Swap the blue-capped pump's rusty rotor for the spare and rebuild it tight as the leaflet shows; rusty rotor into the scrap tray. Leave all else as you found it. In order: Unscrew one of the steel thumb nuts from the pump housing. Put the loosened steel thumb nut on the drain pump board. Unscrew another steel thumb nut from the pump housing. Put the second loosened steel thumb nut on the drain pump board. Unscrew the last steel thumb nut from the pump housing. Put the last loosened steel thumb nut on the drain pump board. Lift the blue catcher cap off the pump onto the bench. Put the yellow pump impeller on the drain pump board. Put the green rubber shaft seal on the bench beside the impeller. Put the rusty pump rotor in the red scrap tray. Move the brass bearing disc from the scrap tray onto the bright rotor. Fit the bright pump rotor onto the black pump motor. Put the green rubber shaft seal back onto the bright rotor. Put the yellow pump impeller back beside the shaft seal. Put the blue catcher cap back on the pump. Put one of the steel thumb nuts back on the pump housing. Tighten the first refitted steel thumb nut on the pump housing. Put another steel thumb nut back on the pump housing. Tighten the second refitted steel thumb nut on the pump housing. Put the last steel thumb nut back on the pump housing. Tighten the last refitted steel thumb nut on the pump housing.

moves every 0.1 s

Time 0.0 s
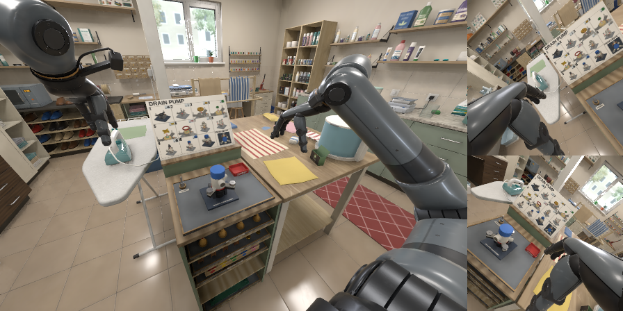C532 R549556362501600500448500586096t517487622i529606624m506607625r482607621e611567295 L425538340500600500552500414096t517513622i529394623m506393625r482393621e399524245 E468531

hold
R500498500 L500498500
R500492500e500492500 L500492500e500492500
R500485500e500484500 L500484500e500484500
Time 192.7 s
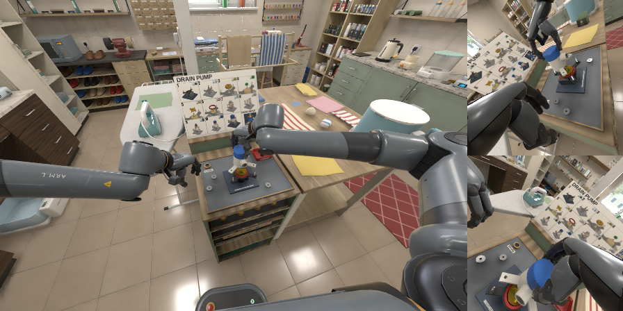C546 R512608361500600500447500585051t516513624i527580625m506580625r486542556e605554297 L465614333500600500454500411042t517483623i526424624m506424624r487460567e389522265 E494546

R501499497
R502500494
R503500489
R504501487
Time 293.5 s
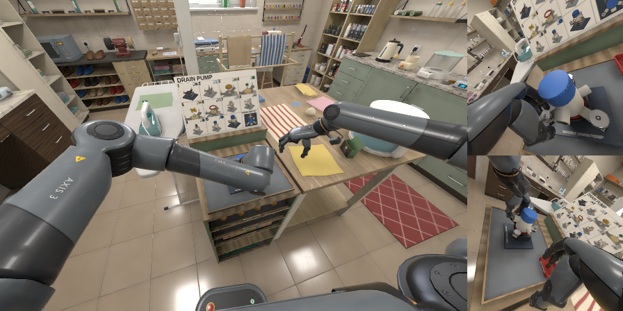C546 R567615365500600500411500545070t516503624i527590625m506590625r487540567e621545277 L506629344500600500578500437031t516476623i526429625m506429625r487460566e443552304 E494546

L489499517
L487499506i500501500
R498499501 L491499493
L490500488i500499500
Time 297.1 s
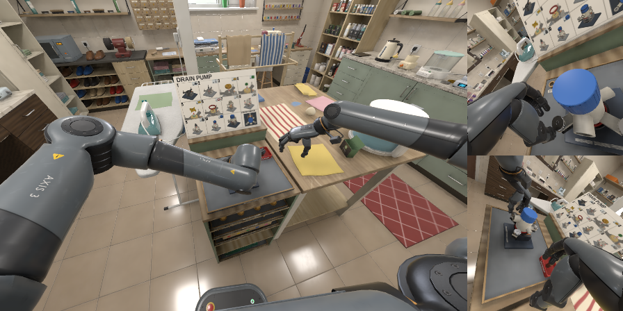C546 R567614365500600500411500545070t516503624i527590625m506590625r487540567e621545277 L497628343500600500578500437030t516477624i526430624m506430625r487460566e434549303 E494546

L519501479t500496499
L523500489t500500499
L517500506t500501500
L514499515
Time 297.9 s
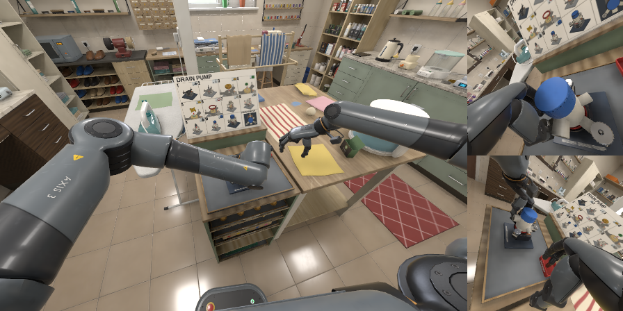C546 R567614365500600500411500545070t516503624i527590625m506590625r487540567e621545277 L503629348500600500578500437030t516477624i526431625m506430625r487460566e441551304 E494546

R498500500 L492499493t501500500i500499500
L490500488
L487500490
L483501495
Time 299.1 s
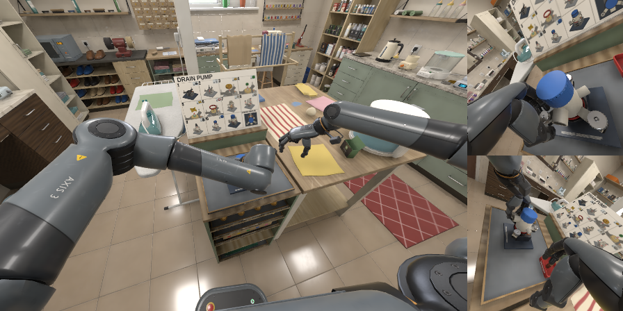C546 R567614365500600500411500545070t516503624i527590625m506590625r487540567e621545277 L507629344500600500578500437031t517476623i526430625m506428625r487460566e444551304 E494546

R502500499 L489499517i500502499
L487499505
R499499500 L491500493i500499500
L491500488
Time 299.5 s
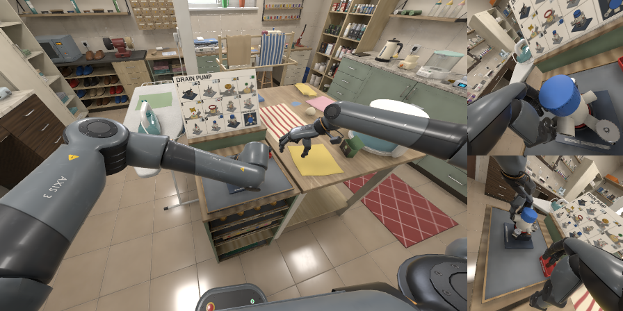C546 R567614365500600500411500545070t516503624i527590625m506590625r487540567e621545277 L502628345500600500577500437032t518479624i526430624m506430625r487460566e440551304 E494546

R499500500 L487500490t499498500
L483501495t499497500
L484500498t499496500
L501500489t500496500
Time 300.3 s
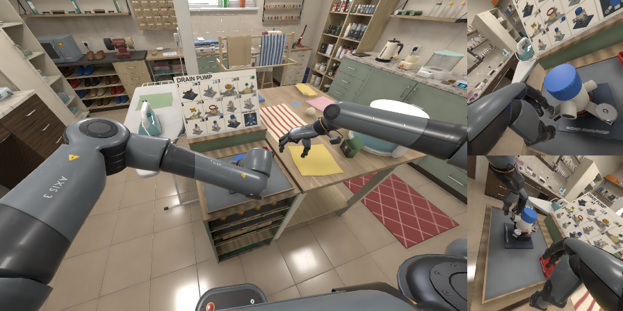C546 R567614365500600500411500545070t516503624i527590625m506590625r487540567e621545277 L504629341500600500578501437032t517476624i526425625m506430625r487460566e440551305 E494546

L513500518
L501500519i499506500
R502500499 L489499517
R501499499 L488499505i500501500
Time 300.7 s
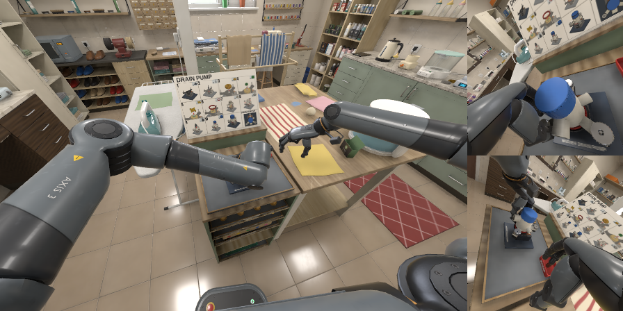C546 R567614365500600500411500545070t516503624i527590625m506590625r487540567e621545277 L503628348500600500578500437031t516478624i526431625m506430625r487460566e441551304 E494546

R498499500 L492500493i500499500
L491500488
L487500490
L483500495t499497499e486493498
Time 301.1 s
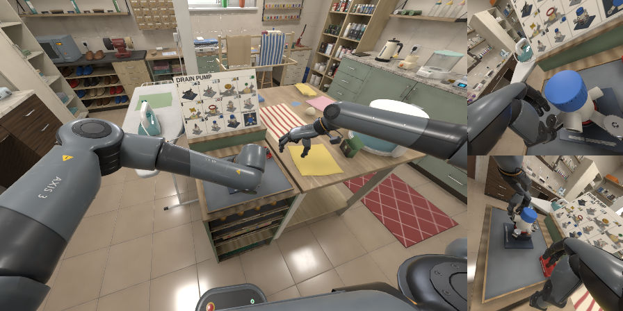C546 R567614365500600500411500545070t516503624i527590625m506590625r487540567e621545277 L499629344500600500577500437032t517479624i526430625m506430625r487460566e437551304 E494546

L482500498e487494499
L496500489t500496499
L511500479
L512500483t500500501
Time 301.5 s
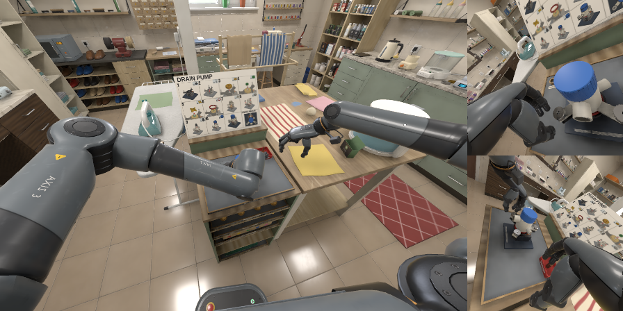C546 R567614365500600500411500545070t516503624i527590625m506590625r487540567e621545277 L500628338500600500577500437029t516475623i526430625m506430625r487460566e435550303 E494546

hold
hold
hold
hold
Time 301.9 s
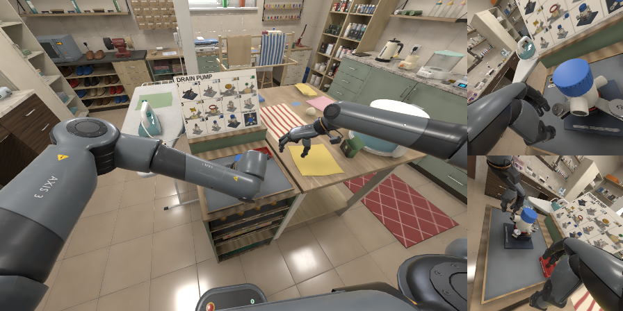C546 R567614365500600500411500545070t516503624i527590625m506590625r487540567e621545277 L500629337500600500577500437030t516476624i526430625m506430625r487460566e436550303 E494546

hold
L505500501
L509500503
L510500507
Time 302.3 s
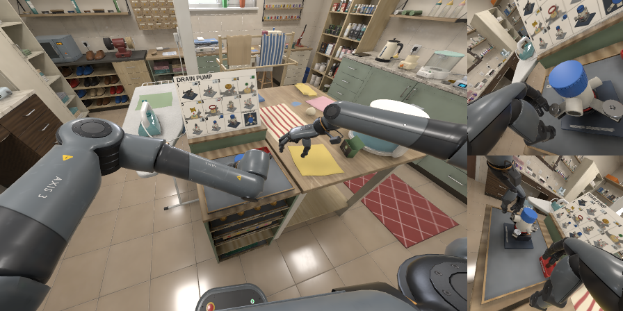C546 R567614365500600500411500545070t516503624i527590625m506590625r487540567e621545277 L502629338500600500577500437030t516476624i526430625m506430625r487460566e437551304 E494546

L511500511
L513500515
L513500517
L501500518i500504499
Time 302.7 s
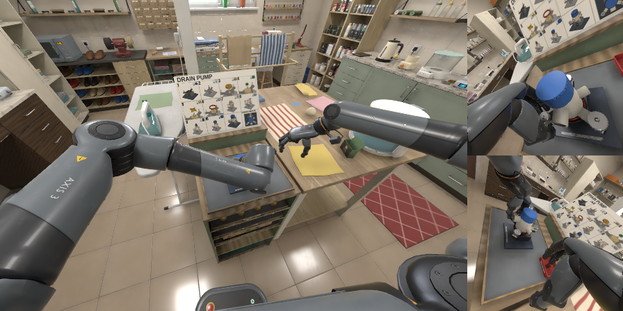C546 R567614365500600500411500545070t516503624i527590625m506590625r487540567e621545277 L506629345500600500578500437031t516476624i526429625m506428625r487460566e443552304 E494546

L488499517e493496500
L486499505e491494500
Re499497502 L492499492t501500499i500499500
L491500488
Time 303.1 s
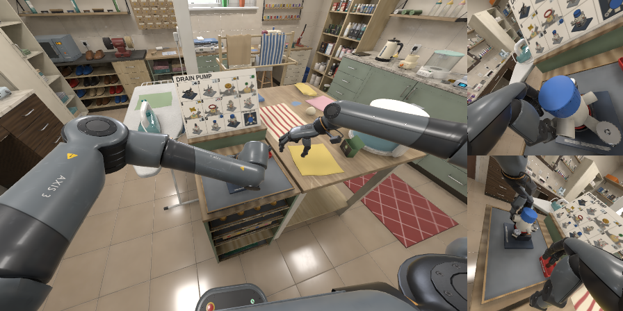C546 R567614365500600500411500545070t516503624i527590625m506590625r487540567e621544277 L502628346500600500577500437033t519480624i526430624m506430625r487460566e440550304 E494546

L487500489t498497499
L483500494t498495499
L482500498t498494499
L499500489t500494499
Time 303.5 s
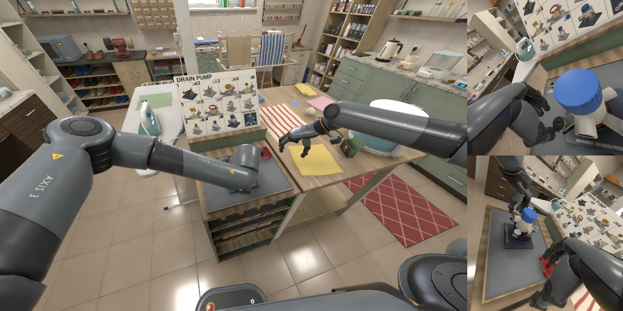C546 R567614365500600500411500545070t516503624i527590625m506590625r487540567e621544277 L496628343500600500578500437030t516476623i526430624m506430625r487460566e434549303 E494546

L519500480
L524500489t501500500
L519500505t500502501
L514500515
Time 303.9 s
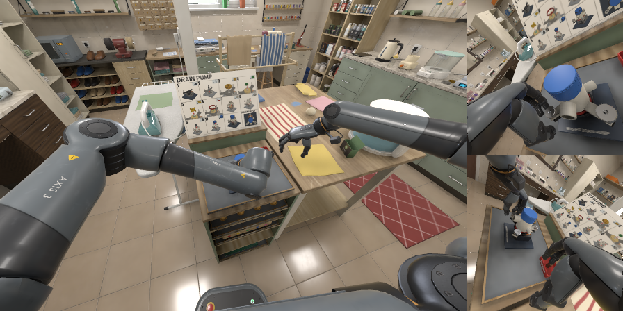C546 R567614365500600500411500545070t516503624i527590625m506590625r487540567e621544277 L504629341500600500578500437031t517476623i526426625m506430625r487460566e439551304 E494546

L512500517i500504500
L499500518i500505500
L488499517i500502500
L487500505
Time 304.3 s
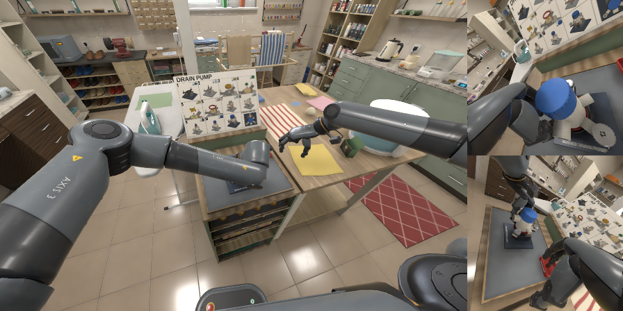C546 R567614365500600500411500545070t516503624i527590625m506590625r487540567e621544277 L503628348500600500578500437032t516479624i526431625m506430625r487460566e441551304 E494546

L492500493e494496500
L491500488t500497499i500499500
L487500489
L482501495t499495499
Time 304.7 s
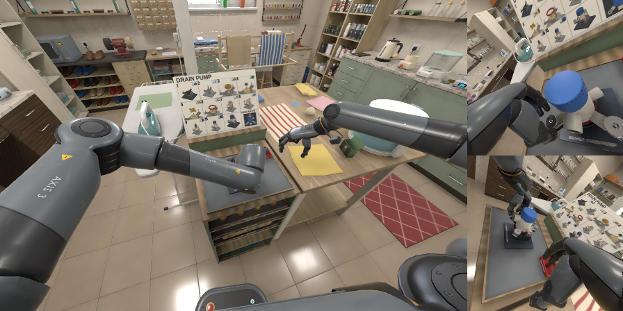C546 R567614365500600500411500545070t516503624i527590625m506590625r487540567e621544277 L499629344500600500577500437034t517480624i526430625m506430625r487460566e437550304 E494546

L482501498t498494499
L499500489
L519500480t500495499
L523500489t501500500
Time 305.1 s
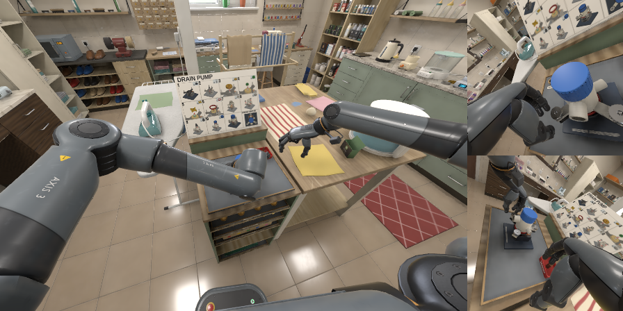C546 R567614365500600500411500545070t516503624i527590625m506590625r487540567e621544277 L502629338500600500577500437028t516474623i526430625m506430625r487460566e436551303 E494546

L518500505t501502501
L514499515e517498502
L512499518i500504500
L500500518i500505499
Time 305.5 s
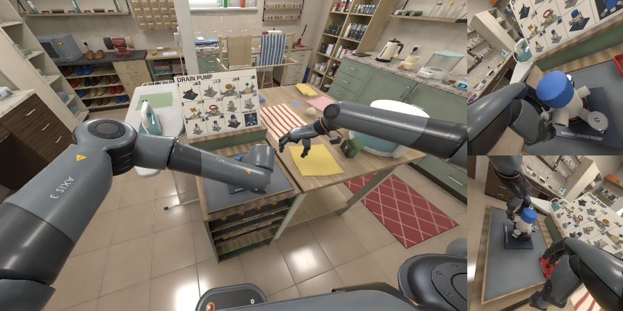C546 R567614365500600500411500545070t516503624i527590625m506590625r487540567e621544277 L506629345500600500578500437031t517476624i526429625m506429625r487460566e444551304 E494546

L488500517
L487500505i500500499
L492500493i500499500
L491500488t499498499
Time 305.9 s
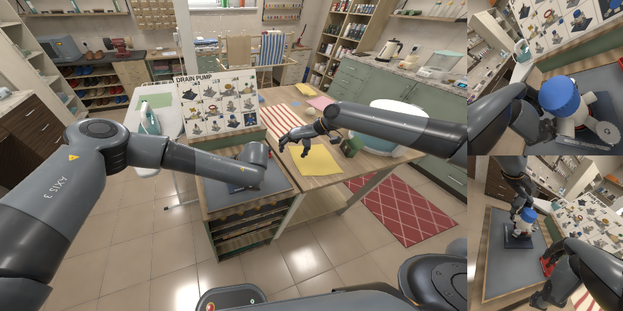C546 R567614365500600500411500545070t516503624i527590625m506590625r487540567e621544277 L502629346500600500577500437033t519479624i526430624m506430625r487460566e440551304 E494546

L487500489t498497499
L482500494t498495499
L482500498t498494499
L500500489
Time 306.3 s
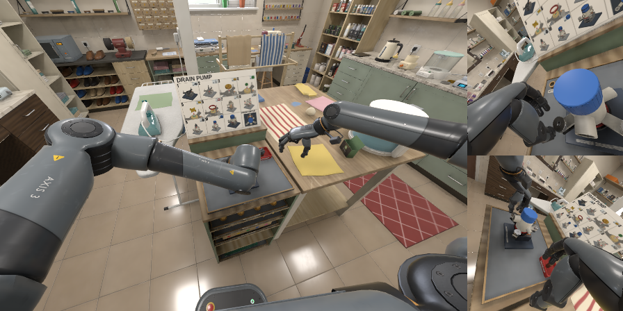C546 R567614365500600500411500545070t516503624i527590625m506590625r487540567e621544277 L496629343500600500578500437030t516476624i526430624m506430625r487460566e434550303 E494546

L519501480t500497499e515501503
L523500489t501501500
L518499505
L514500515
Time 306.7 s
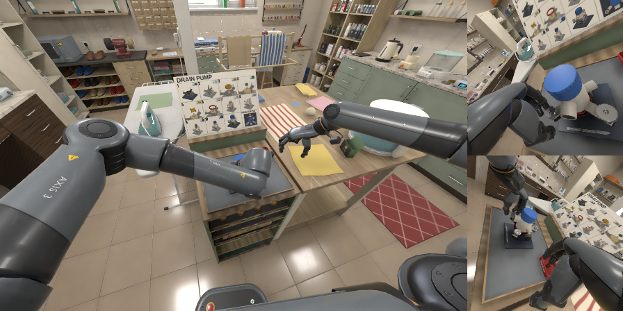C546 R567614365500600500411500545070t516503624i527590625m506590625r487540567e621544277 L504629341500600500578500437031t517476623i526426625m506430625r487460566e439551304 E494546

L512500518
L500500518i500505500
L488499517i500502500
L487500505
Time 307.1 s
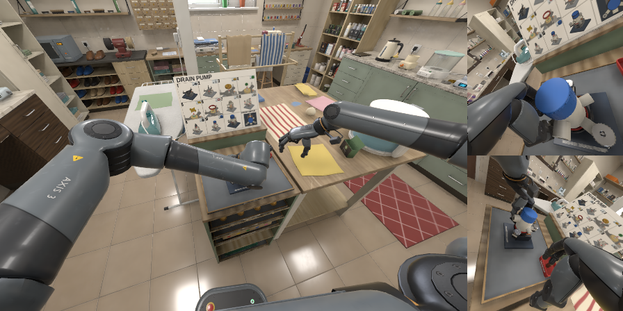C546 R567614365500600500411500545070t516503624i527590625m506590625r487540567e620544277 L503629348500600500578500437032t517478624i526431625m506430625r487460566e441551304 E494546

L492500492i500499500
L491500488i500499500
L487500490e489495499
L483501495t498496500
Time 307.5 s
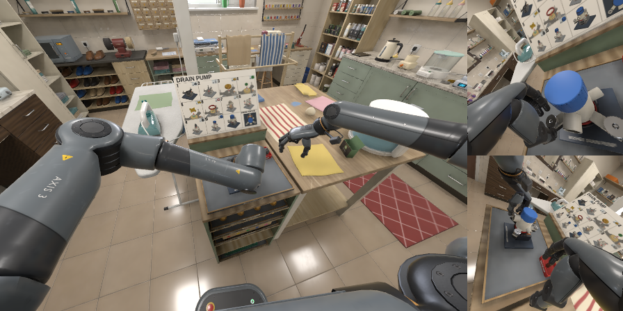C546 R567614365500600500411500545070t516503624i527590625m506590625r487540567e621544277 L499629344500600500577500437033t517480624i526430625m506430625r487460566e437551304 E494546

L482500498
L495500489t500494500
L510500479
L512500483t501500500
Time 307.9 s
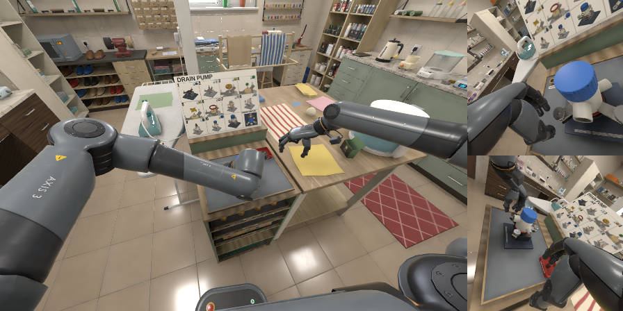C546 R567614365500600500411500545070t516503624i527590625m506590625r487540567e621544277 L499629338500600500577500437028t516474624i526430625m506430625r487460566e435550303 E494546

Lt500502500
hold
L499500500
hold
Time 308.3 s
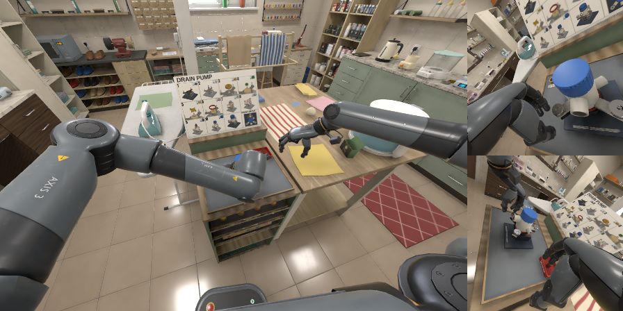C546 R567614365500600500411500545070t516503624i527590625m506590625r487540567e621544277 L500629338500600500577500437030t517477624i526430625m506430625r487460566e435551303 E494546

hold
L505500500
L509500502
L511500507
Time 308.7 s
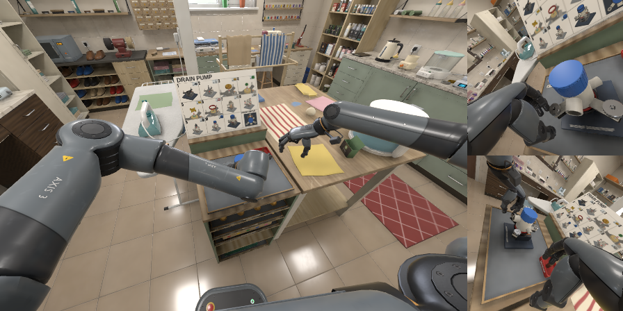C546 R567614365500600500411500545070t516503624i527590625m506590625r487540567e621544277 L502629338500600500577500437030t517477624i526430625m506430625r487460566e437551304 E494546

R500500500 L511500511
L513499515
L514500517i500503500e517498502
L501500518i500504500e505498501
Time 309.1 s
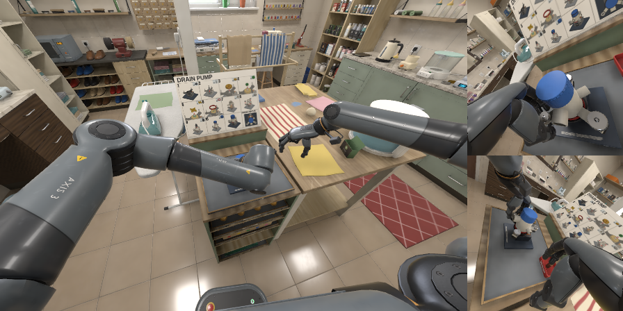C546 R567614365500600500411500545070t516503624i527590625m506590625r487540567e621544277 L506629345500600500578500437032t517477624i526429625m506428625r487460566e443552304 E494546

L488499517i500502500e493498500
L486500505
L491500493
L491501488i500499500
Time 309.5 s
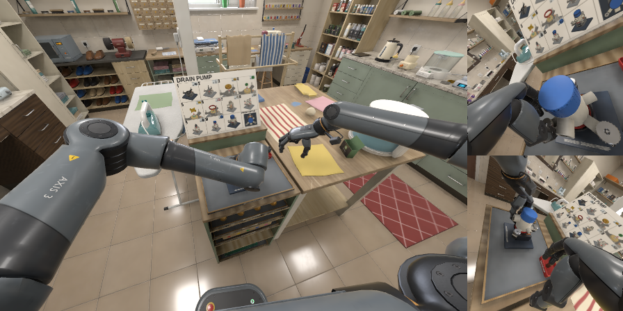C546 R567615365500600500411500545070t516503624i527590625m506590625r487540567e621544277 L502629346501600500577500437033t519480624i526431625m506430625r487460566e440551304 E494546

L487500489t498497499
L483500494t499495499
L483500498
L495500489t500495499
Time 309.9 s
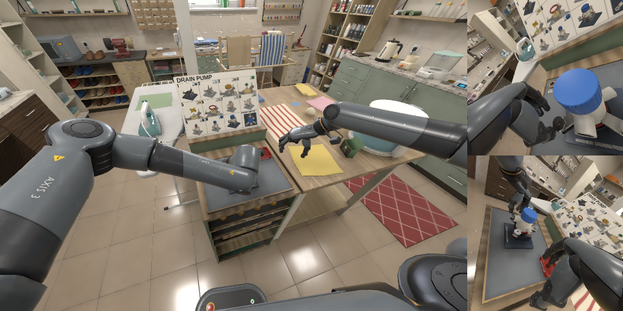C546 R567614365500600500411500545070t516503624i527590625m506590625r487540567e621544277 L496629343500600500578500437030t516476623i526430625m506430625r487460566e434550303 E494546

L511500480
L517500492t501500500e515499503
L516500509500497501500t500502501e519502503
L511500515500484500500e524507503
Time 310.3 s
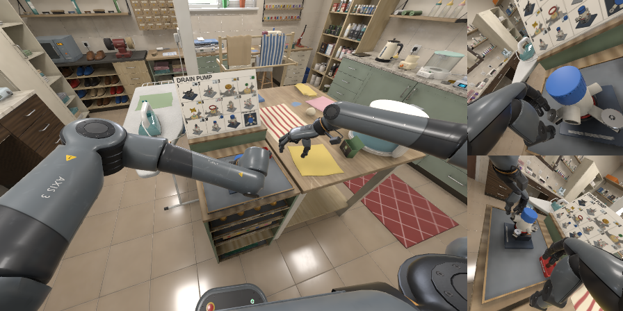C546 R567614365500600500411500545070t516503624i527590625m506590625r487540567e621544277 L502629342500600500580500441030t517476624i526430625m506430625r487460566e438551304 E494546

L506501510500473500500t500499500i500504500m500503500
L503500504500480500500t500494500i499506500m500505500
Li499506500m500505500
Lt500495500i499506500m500506500
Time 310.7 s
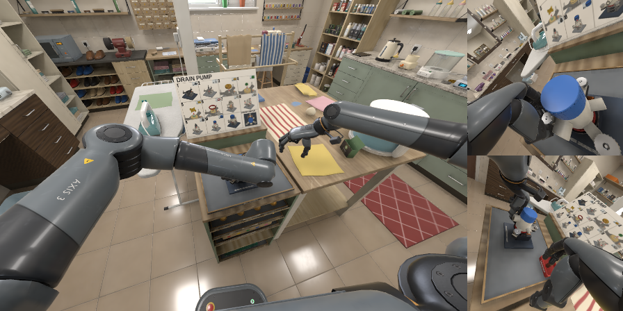C546 R567614365500600500411500545070t516503624i527590625m506590625r487540567e621544277 L504629344500600500592500461021t517472624i525435625m506435625r487460566e445554304 E494546

Lt500498500i500502500m500505500
L500500500t501491497i500506498m500504498r500500499
Lt502482494i499510496m500506496r500500497
Lt502480493i499510496m500506496
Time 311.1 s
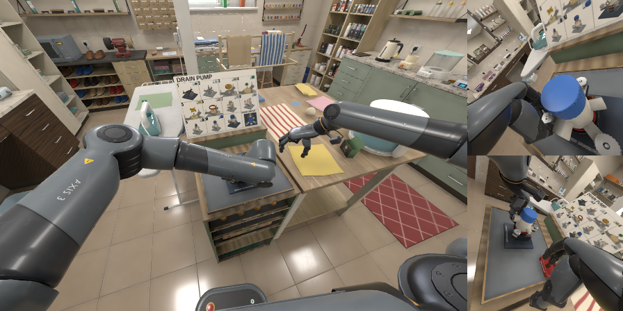C546 R567614365500600500411500545070t516503624i527590625m506590625r487540567e621544277 L504629343500600500592500460016t517470623i525436625m506438624r487460565e446554304 E494546

Lt502480494i499511497m500508497r500500497
Lr500500497
Lt503482494
Li499512496r500500497
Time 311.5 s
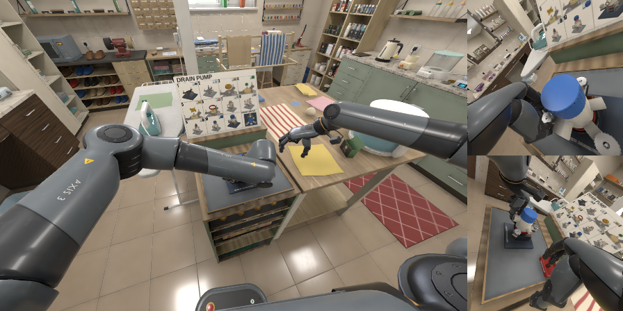C546 R567614365500600500411500545070t516503624i527590625m506590625r487540567e621544277 L504629344500600500592500460016t516469623i525436625m506438624r487460561e446554304 E494546

hold
Lm500507497r500499497
hold
L499499501
Lt503481494r500499498
hold
Lt504478493i499513496m500508497r500499499
Lt504475491i499514495m500509496
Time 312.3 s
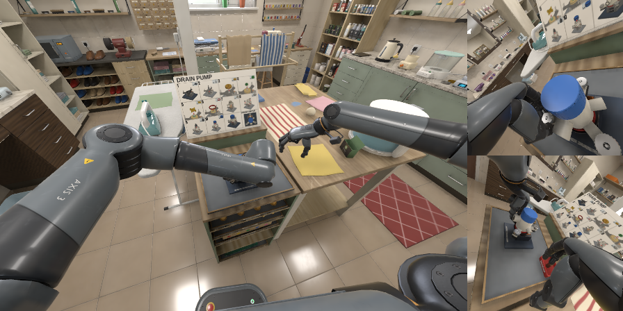C546 R567614365500600500411500545070t516503624i527590625m506590625r487540567e621544277 L504629344500600500592500460016t516470623i525437625m506439624r486458557e445554304 E494546

Lt504477492i499513496
L499499501500512500500t505474490i499515495m500509496
L499499501500533500500t505473490m500510496
L498498502500548500500e467480497
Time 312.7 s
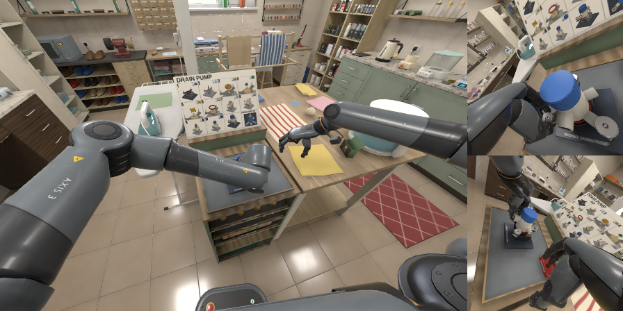C546 R567614365500600500411500545070t516503624i527590625m506590625r487540567e621544277 L503629344499600500575500433014t517469623i525437625m506440623r486457557e441552304 E494546

L498499502500553499500
L499499502500542499500t504474490m500507497
L500498502500521500500t503476491i499514495m500505498
Lt502478492m500502498
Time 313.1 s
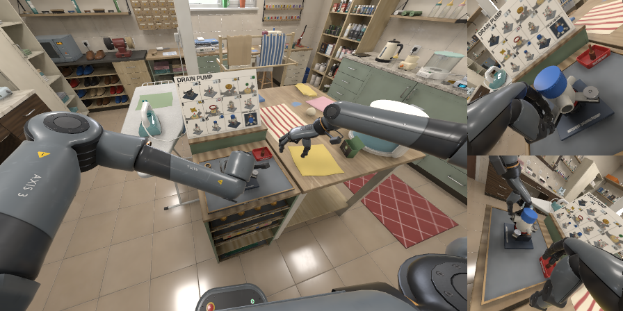C546 R567614365500600500411500545070t516503624i527590625m506590625r487540567e621544277 L503629344500600500536500407014t519470623i525436625m506442623r486457557e430546302 E494546

L501499501t501479493i499513496m500501499
Lt500480493
Lt500481494i499512496
Li499513496
Lt500490497i499507498m500501499
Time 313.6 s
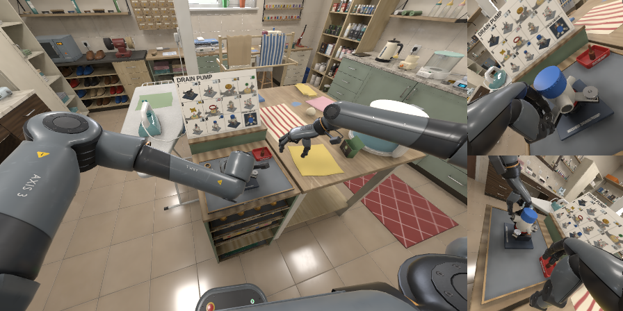C546 R567614365500600500411500545070t516503624i527590625m506590625r487540567e621544277 L503629344500600500536500407015t518470623i525436625m506441623r486457557e429546302 E494546

Lt501500500i500500501m500500499
Lt500501500i500499500m500499500
Lt500501500i500498500m500498501
Lt500501499i500498499m500497500
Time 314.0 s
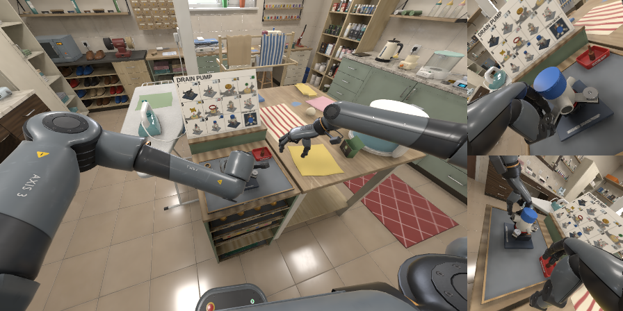C546 R567614365500600500411500545070t516503624i527590625m506590625r487540567e621544277 L503629344500600500536500407019t518473624i525434625m506440623r486457557e429546302 E494546

Lt500502499i500497499m500497500
Lt500503500i500497500m500494501r500501504
Lt499503500m500494501r500502506
Lt499501500i500499500m500495501r500502507
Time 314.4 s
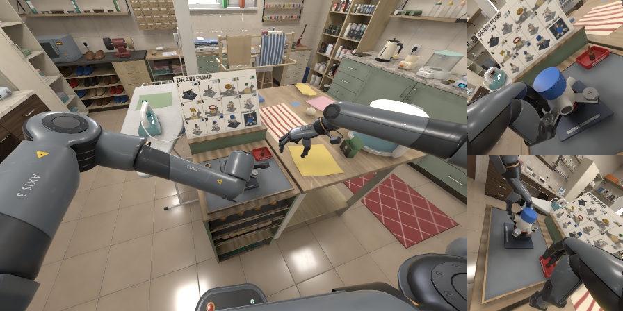C546 R567614365500600500411500545070t516503624i527590625m506590625r487540567e621544277 L503629344500600500536500407027t518475623i525431625m506434624r487459561e429546302 E494546

Lr500501505
L500500500500488500500r500500504e509500503
L501500500500467500500
L503500500501452500500r500500502e537516507
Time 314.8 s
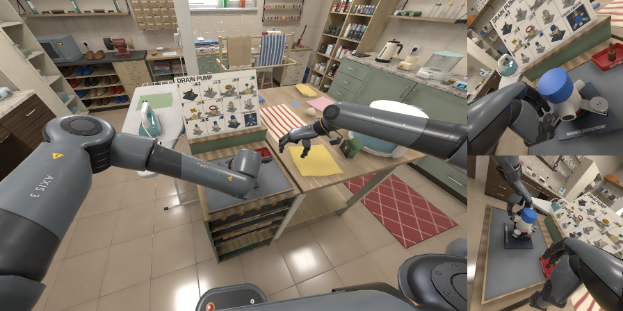C546 R567615365500600500411500545070t516503624i527590625m506590625r487540567e621544277 L503629344500600500563500423027t517475623i525431625m506432624r487459566e434548303 E494546

L503500499500447500500
L502499499500458501500t500496500i500505500m500504500
L500500499500480501500
hold
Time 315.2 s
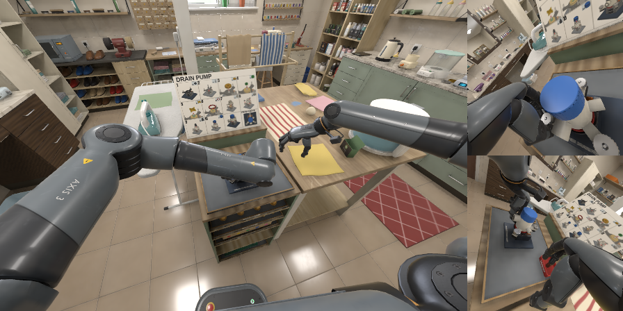C546 R567614365500600500411500545070t516503624i527590625m506590625r487540567e621544277 L503628344500600500592500461021t517472623i525435625m506435624r487460567e445554304 E494546

Lt500497501i500499500m500504501
Lt500501500i500501500m500499500
Lt500493498i500505499m500503499r500500499
Lt501486496i499509498m500505497r500500497
